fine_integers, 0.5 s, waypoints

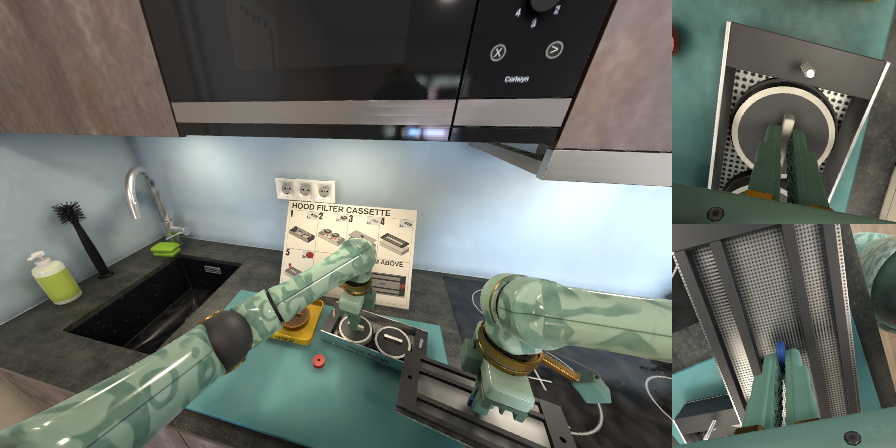R 390 -159 113, -1 -2 -100, -99 16 1, 5. L 544 72 49, -1 -1 -100, 99 -16 -1, 7. Base. Camera 141 22 537, 87 22 -45, 24 -97 0
39041,-15934,11341,20201,-23825,113,502,54409,7205,4899,23897,20377,-148,696,0,0,0

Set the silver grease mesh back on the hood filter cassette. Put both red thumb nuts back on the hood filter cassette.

39025,-15916,11431,20202,-23827,116,24,54429,7281,4693,23841,20335,-129,2595,19,-19,3
